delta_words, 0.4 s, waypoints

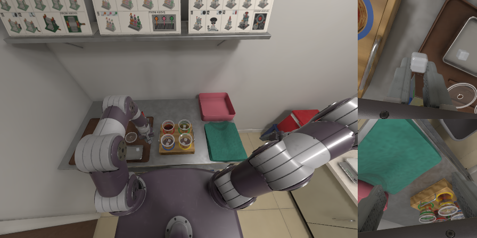R 457 621 265, -32 93 17, -49 -1 -87, 94. L -219 790 388, -1 100 1, -95 -1 -30, 21. Base. Camera 928, 0 81 59, 100 0 0

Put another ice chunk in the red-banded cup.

R right 0 L right 118 up 46 away 97 cw 5 close 4 B500500500
